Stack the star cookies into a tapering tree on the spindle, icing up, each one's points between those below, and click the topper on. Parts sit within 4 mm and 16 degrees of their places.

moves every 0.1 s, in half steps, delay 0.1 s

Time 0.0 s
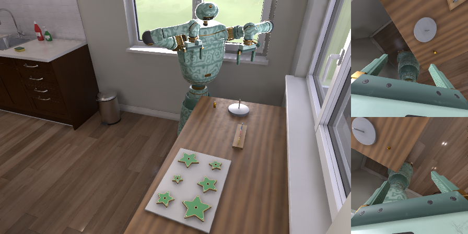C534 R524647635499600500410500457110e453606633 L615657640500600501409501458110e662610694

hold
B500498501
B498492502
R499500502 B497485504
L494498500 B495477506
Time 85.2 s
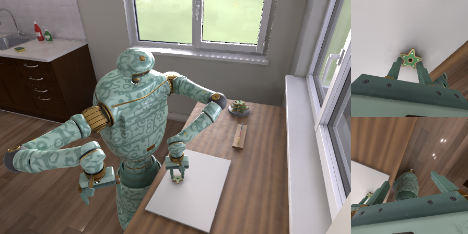C534 R429683387499600500404499471110e358642398 L495733454500600500400500495041e546647495

L502498501
L502500501500500500497
L499500502
L499500502500500500497
hold
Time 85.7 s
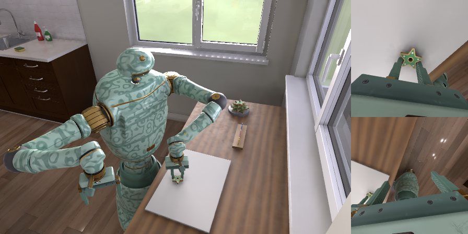C534 R428683387499600500404499471110e358642398 L495733454500600500400500495037e546647495

L502494501
L503484503
L512468507500496500500
L524452515500490500500
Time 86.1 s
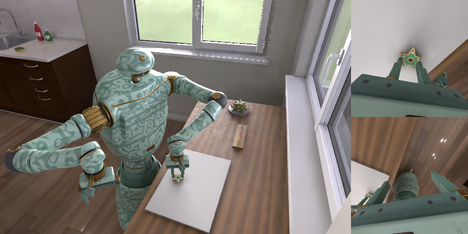C534 R429683387499600500404499471110e358642398 L496731454500600500400500495036e547646496

L542436525500486500500
L557428538500480500500
L571430546500476500500
L580438554500472500500
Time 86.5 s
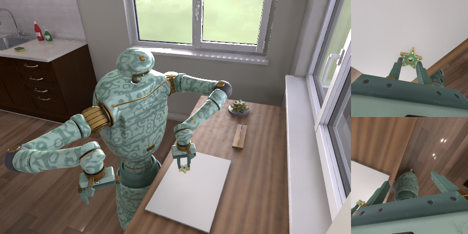C534 R429683387499600500404500471110e358642398 L505717460500600499401500483036e553636504

L583450559503470500500
L588462563503468500500
L591474569501466498500
L593484573500464500500
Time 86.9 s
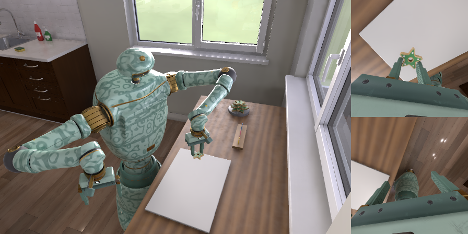C534 R428683387500600500404500471110e358642398 L523708472500600499408500462036e561627525

L590490576500464500500
L589494580503462500500
L587496583503462500500
L584500586501462498500
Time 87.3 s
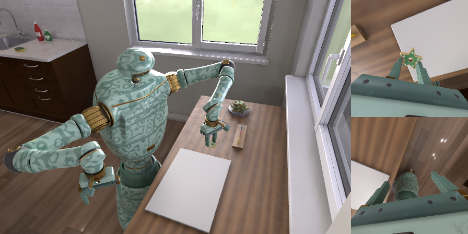C534 R429683387500600500404500471110e358642398 L541706488499600499421499439036e565627550

L583502588501464498500
L580500591501462498500
L576500593503462500500e469542602
L577500595503462500500
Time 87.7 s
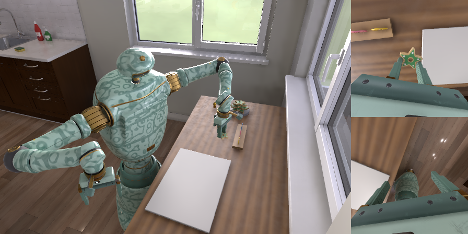C534 R429683387500600500404500471110e358642398 L558705505500600499439499420036e562632573

L574502598501462498500
L570502600501462498500
L565502604503462500500
L562502604502462501500
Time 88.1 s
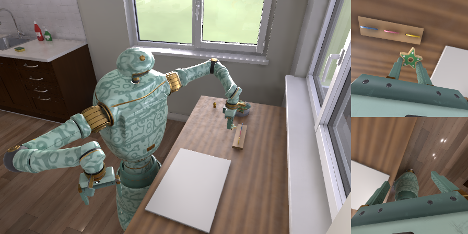C534 R429683387499600500404500471110e358642398 L573706525500600499463499407036e553641593

L559500607501462498500
L555500609501462498500
L552502609503462500500
L548502611502462501500e460530532
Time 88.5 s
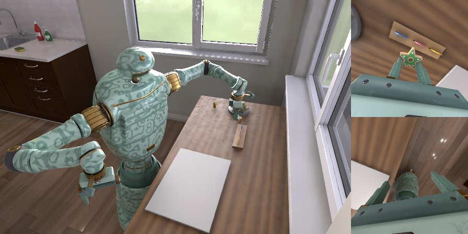C534 R428683387500600500404500471110e358642398 L584706547500600499489499401036e543648605

L545500611503462500500e464528527
L543500614501462498500e469526521
L540500614501462498500e471518520
L536502616503464500500e478514513
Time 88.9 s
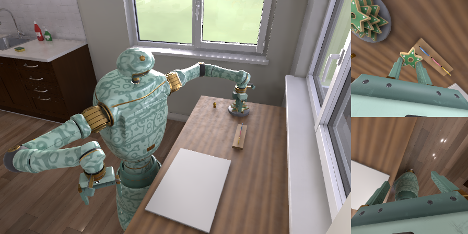C534 R429683387500600500404500471110e358642398 L594706569500600499516499401036e535653611

L533502616503464500500e484510510
L530502617502464501500e486508507
L525500610502468501500
L520500598501472498500
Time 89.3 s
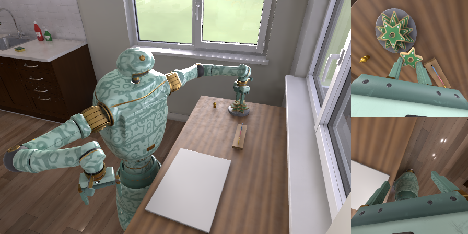C534 R429683387499600500404499471110e358642398 L600706593499600499540499408036e532656613

L515500575501478498500
L510500553503484500500
L505500528503492500500
L503500513
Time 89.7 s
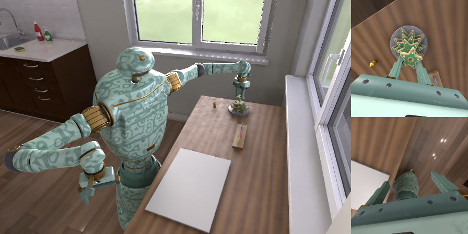C534 R429683387499600500404499471110e358642398 L603706606500600499553500415036e532655613

hold
L499498502501500498497
hold
hold
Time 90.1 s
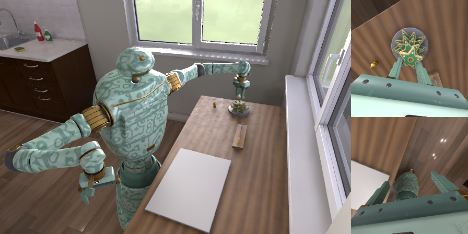C534 R429683387499600500404499471110e358642398 L603706607500600500553500415036e531655613

hold
hold
L502508501
L502518501
L502524501e505510497
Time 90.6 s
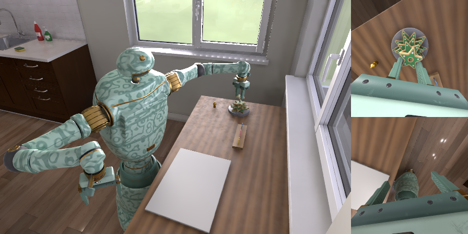C534 R428683387499600500404499471110e358642398 L604707607500600500553500415036e531655613

L500528500
L500532500
L497532500
L499526502
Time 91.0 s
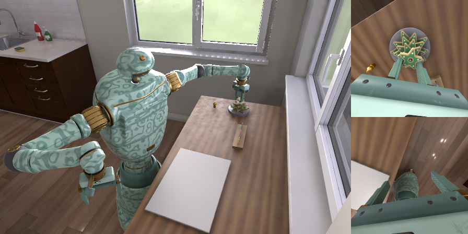C534 R428683387500600500404500471110e358642398 L603713607500600500553500415037e531657613

L502516501
hold
L500500500
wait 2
L500498500500500500512
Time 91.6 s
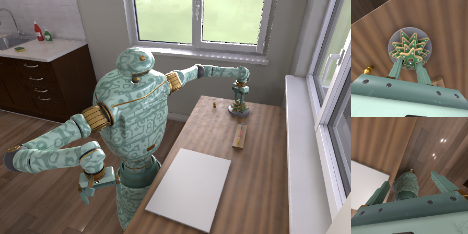C534 R429683387499600500404499471110e358642398 L604716607500600500553500415036e531657613

hold
hold
hold
L499494502
L499484502
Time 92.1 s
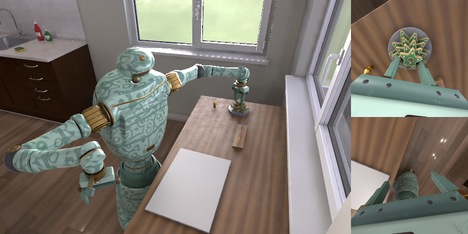C534 R429683387499600500404499471110e358642398 L604716607500600500553500415048e531657613

L493474502
L482464506
L462462515499502502500e467514517
L441468527499504502500e451522524
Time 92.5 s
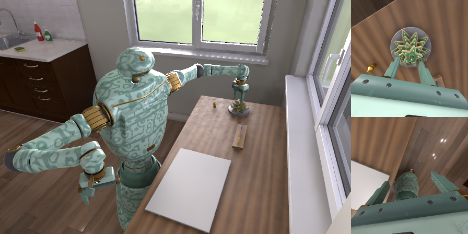C534 R429683387499600500404499471110e358642398 L602711608501600500553500415048e530657614

L422486534502506501497e427526531
L407508539502508501500e412534531
L401528540499510502500e404540524
L403544541499508502500e403542516
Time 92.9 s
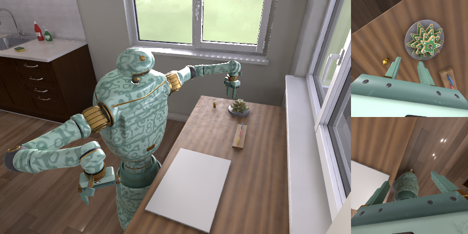C534 R429683387499600500404499471110e359642398 L587708614501600500549500413045e515663620

L411550538500508503500e413538508
L425548531500506503500e428538499
L445538522
L464526515500502500500
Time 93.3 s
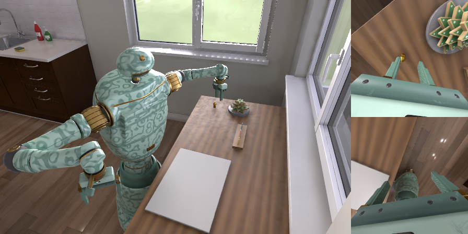C534 R428683387499600500404499471110e358642398 L569717621500600500544500410045e497671622

L482514509500502500500
L493506502
hold
L500500500
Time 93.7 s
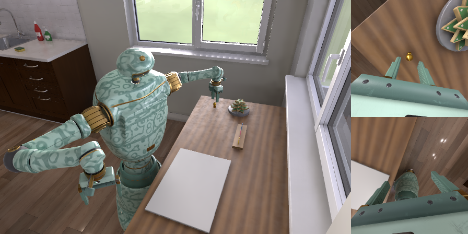C534 R428683387499600500404499471110e358642398 L564721623500600500543500410045e492674621

hold
L499504502
L500514500
L500530500e502520491
L502546501
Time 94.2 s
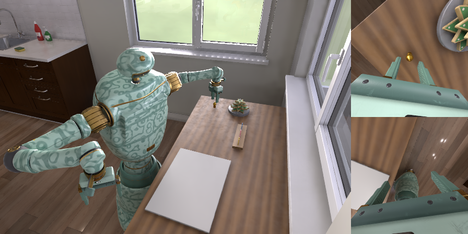C534 R428683387499600500404499471110e359642398 L564722623500600500543500410045e492675621

L502548501
L502536501e500506497
L500520500e499496502
hold
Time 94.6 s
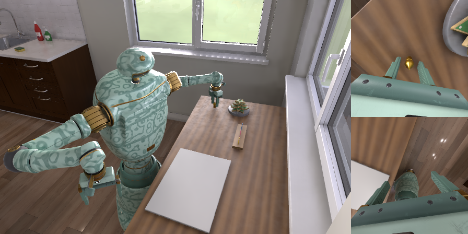C534 R429683387499600500404499471110e358642398 L564731624500600500543500410045e493679619

L500502500
hold
hold
L499498502500500500460
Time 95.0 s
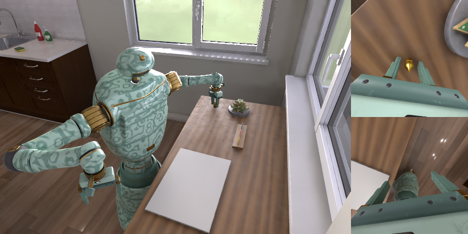C534 R429683387499600500404499471110e358642398 L565732624500600500543500410045e492679619

L499498502500500500460
L500500500500500500460
hold
L501494498
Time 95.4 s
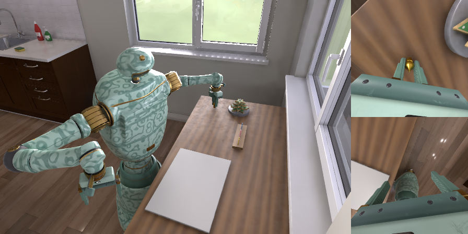C534 R428683387499600500404499471110e358642398 L564732624500600500543500410023e492679619

L503486500
L511470496500502500500
L523452491500504500500
L540436484500506500500e542462512
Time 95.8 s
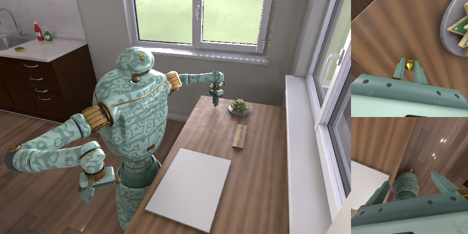C534 R428683387499600500404499471110e358642398 L566728623500600500542500409023e493676620

L556426479500510500500e559458508
L572426474500512500500e574454502
L583430470500512500500e586452494
L591440466500514500500e595456483
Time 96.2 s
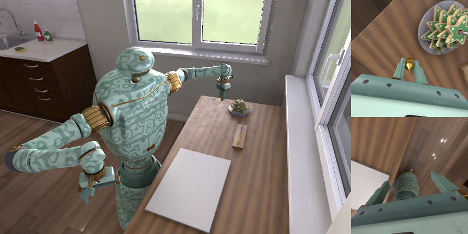C534 R428683387499600500404499471110e358642398 L579713618500600500536500407023e505667622

L596454463500514500500e596460473
L592468465501514498500e591466466
L583480470501512498500e578472463
L562486479500510497500
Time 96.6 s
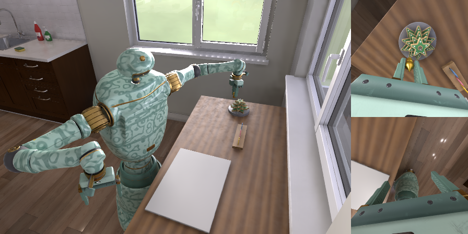C534 R429683387499600500404499471110e358642398 L598704611499600500526500404023e525658617

L540494487
L521498494
L510498498501502498500
hold
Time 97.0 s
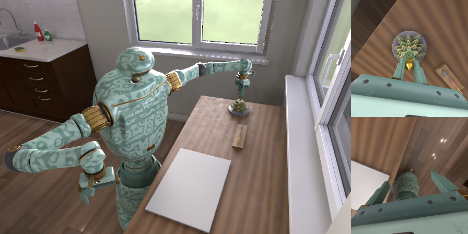C534 R429683387499600500404499471110e358642398 L606703609500600500523500403023e534654612

hold
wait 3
L497502500
hold
hold
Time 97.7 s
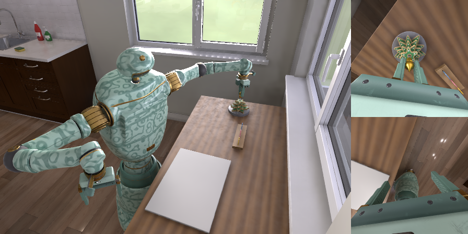C534 R429683387499600500404499471110e358642398 L606703608500600500522500403023e534654612

hold
L500508500
L500514500
L502516501
L502516501
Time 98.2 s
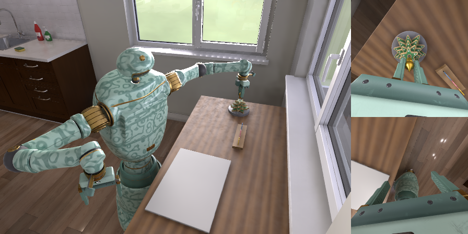C534 R429683387499600500404499471110e358642398 L606705608500600500522500403023e534654612

L500514500
L498512499
L498514499
L500516500
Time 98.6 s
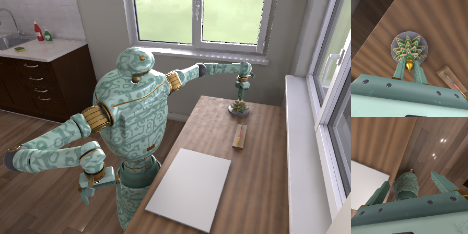C534 R429683387499600500404499471110e358642398 L606708608500600500522500403023e534655612

L499518502499500502500
L499522502
L499524502
L499526502
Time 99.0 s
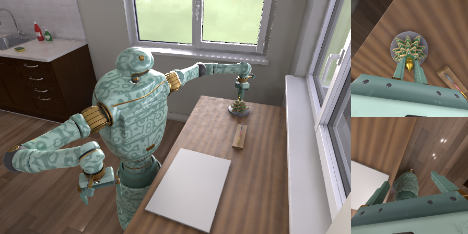C534 R428683387500600500404500471110e358642398 L606709608500600500522500402023e534654612

hold
hold
hold
L500512500
L500508500
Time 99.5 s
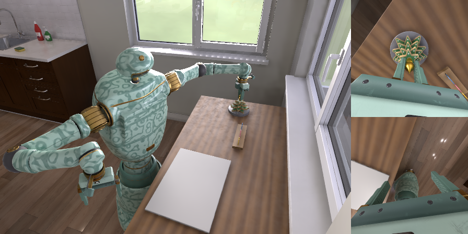C534 R428683387500600500404500471110e358642398 L606710608500600500522500402023e534655611

L500502500
L500500500
L500498500
hold
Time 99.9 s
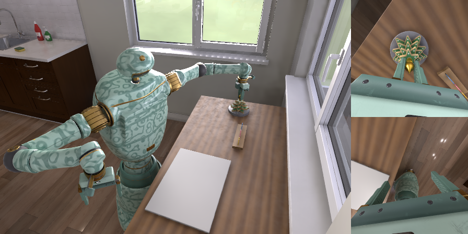C534 R428683387499600500404499471110e358642398 L606710608500600500522500403023e534655612

hold
L500498500500500500522
hold
hold
hold
